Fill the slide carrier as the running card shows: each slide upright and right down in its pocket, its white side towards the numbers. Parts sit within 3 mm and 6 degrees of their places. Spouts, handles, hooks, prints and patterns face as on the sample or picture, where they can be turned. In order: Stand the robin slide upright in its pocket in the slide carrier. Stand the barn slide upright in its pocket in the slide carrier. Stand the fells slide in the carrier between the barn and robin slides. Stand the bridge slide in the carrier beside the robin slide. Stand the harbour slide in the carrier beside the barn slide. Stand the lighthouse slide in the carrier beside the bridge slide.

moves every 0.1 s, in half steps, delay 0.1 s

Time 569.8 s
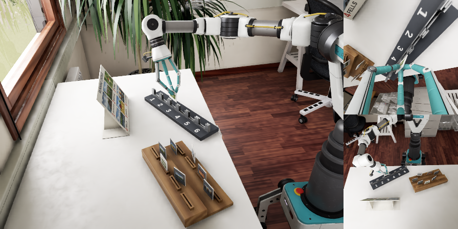C535 R497659526526591466577501564000t500492700i505503699m495503699e564606573

R508508504496500506500
R506510502
R504512500
R504512496
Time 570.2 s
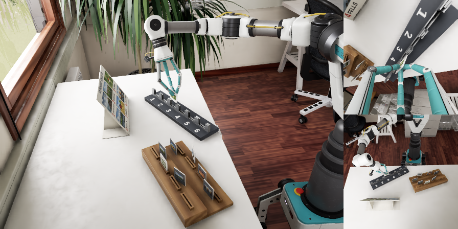C535 R497661527524590464577505564000t500492700i505503699m495503699e566607576

R504510494
R502510496498500498500
R500512500494500496500
R498512504490500493500
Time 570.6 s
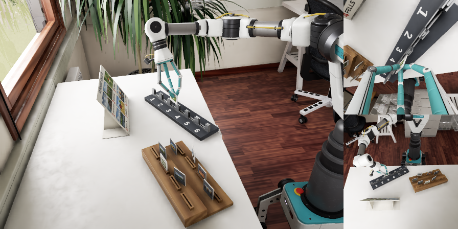C535 R498663527524590464577505564000t500492700i505503699m495503699e566608576

R498514506488500491500
R498512506487500489500
R496512506485500489500t499514495i492487495m510488494
R496512504486500491500
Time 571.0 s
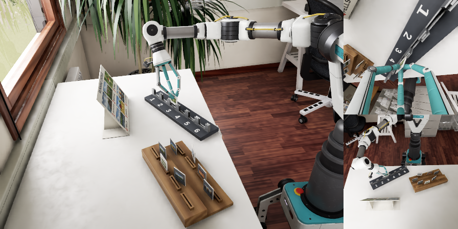C535 R497665528529586458577505563000t500492700i505503699m495503699e565610574

R500512504492500494500
R502512500
R502512498
R502512498
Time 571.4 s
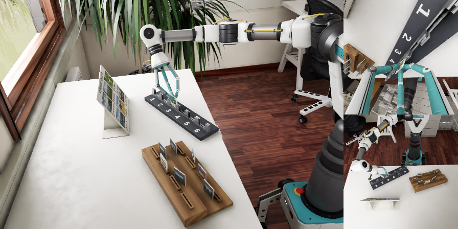C535 R497668528532583454577505563000t500492700i505503699m495502699e563612571

R502512498
R502512498
R504512498
hold
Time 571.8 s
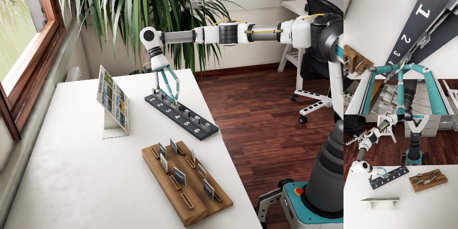C535 R497670528532583454577505563000t500492700i505503699m495502699e563613570

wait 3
Rt499514495i492490495m510489495
Rt500507498i497494498m505495498
Rt500499500i501500500m499500500
Ri501500500m499500500
Rt500499500i502501500m498501500
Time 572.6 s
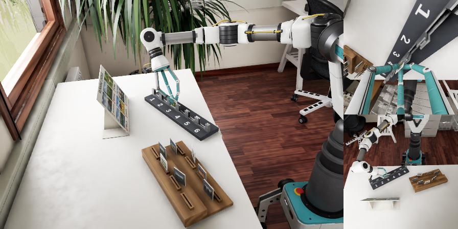C535 R497671528532583454577505563003t500490700i506504699m494503700e563613571

Rt500499500i502501500m498501500
Rt500497500i504501500m497501500
Rt500495499i506503500m494503500
hold
Rt500498500i503502501m497502500
hold
